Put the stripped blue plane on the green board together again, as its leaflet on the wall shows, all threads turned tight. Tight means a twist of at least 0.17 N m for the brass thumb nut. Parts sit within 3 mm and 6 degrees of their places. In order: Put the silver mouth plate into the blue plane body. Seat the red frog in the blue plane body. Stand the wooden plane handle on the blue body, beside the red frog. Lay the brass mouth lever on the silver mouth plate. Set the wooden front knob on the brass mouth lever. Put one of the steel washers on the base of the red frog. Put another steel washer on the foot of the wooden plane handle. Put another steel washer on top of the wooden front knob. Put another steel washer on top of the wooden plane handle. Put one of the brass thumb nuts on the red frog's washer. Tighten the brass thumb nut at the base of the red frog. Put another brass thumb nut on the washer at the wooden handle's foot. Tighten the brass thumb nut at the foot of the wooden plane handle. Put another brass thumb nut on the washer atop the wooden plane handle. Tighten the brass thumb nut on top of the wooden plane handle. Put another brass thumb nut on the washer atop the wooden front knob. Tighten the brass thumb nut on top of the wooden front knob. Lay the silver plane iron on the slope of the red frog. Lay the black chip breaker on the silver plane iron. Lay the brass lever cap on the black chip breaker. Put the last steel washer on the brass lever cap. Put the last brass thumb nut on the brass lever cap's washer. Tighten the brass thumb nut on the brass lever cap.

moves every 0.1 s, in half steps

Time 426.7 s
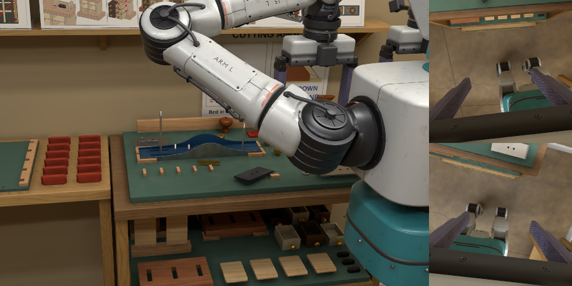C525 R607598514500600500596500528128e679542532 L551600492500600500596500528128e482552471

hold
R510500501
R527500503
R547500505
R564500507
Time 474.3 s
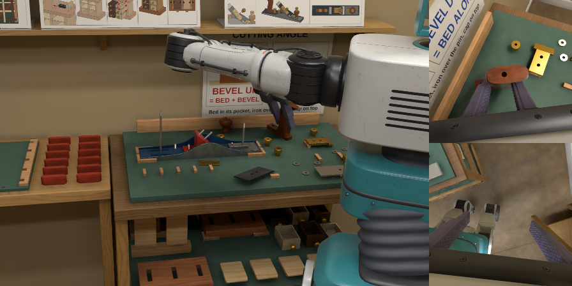C525 R670598528500600500596500473128e734552495 L561655623537587533567500426039e485580548

L500504500
L500504500
hold
hold
L500500500
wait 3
L500500500500500500510
L500500500500500500507
hold
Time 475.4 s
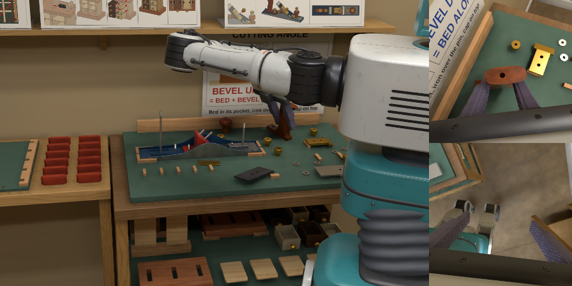C525 R670598528500600500596500473128e734552495 L561655623537587533567500426049e485580548

hold
L499500498
L486492487
L472484475
L470480471499496498500
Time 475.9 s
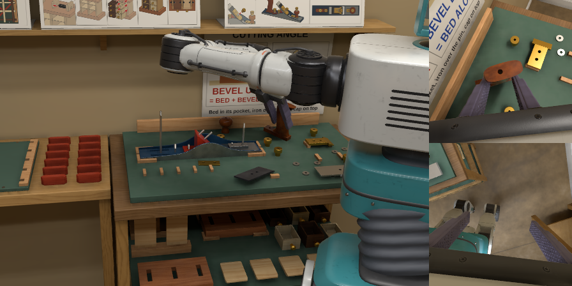C525 R670598528500600500596500473128e734552495 L557653620537587533567499426046e483580544

L476480470495488496500
L494474469491468496500
L513464467485448497500
L522458466481438499500
L525454472483436503503
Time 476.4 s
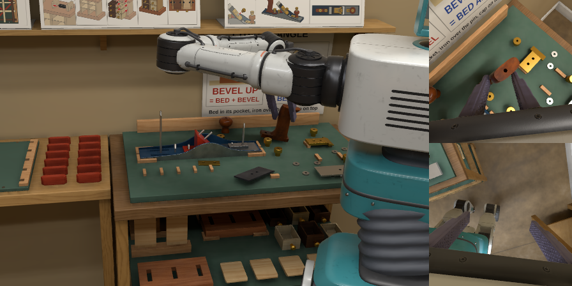C525 R670598528500600500596500473128e734552495 L558644611524590536592491461046e481579541

L523454484484434505500
L521454497487434505500e549470569
L518460511489434504500
L515464522491434505500
L512474532492434507500
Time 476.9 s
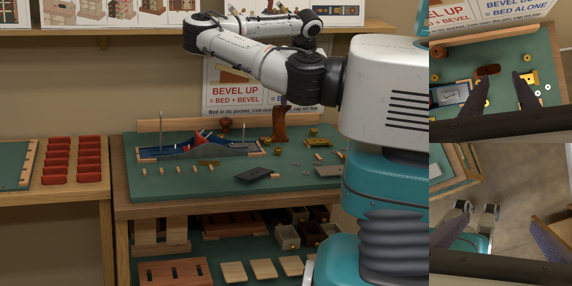C525 R670598528500600500596500473128e734552496 L563632613497594533597495523049e494572559

L508484537495436507500
L505496532500442507500e564484546
L500504521501452506500e549488532
L499508510502466503500e532492519
L499512498501478502500e518500511
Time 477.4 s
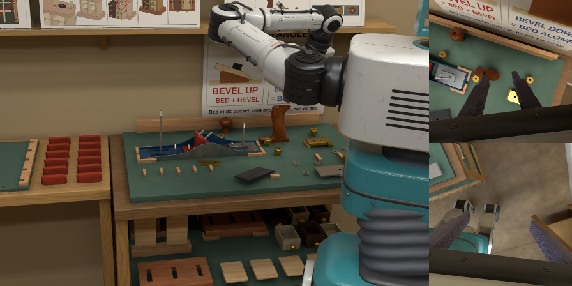C525 R670598528500600500596500473128e734552495 L564632619478594526577500564049e510568570

L501506497501488502500
hold
hold
hold
hold
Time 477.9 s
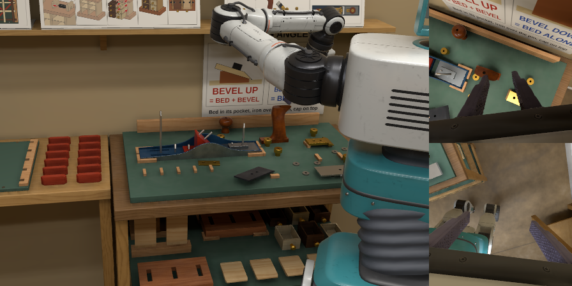C525 R670598528500600500596500473128e734552495 L564633618477594525575501567049e511568571

L501500495502494492500
L500500488505486481500
L498500476507480468500
L494500466505474460500
L491500464503472457500
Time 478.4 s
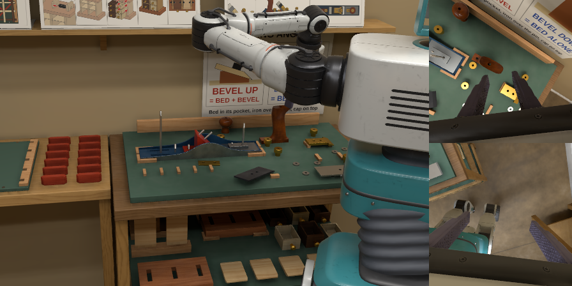C525 R670598528500600500596500473128e735552495 L563633613497596528559479578049e500571564

L488498468502472455500
L485498470497472455500
L480498473495472455500
L476498479492474454500
L473500486488476456500
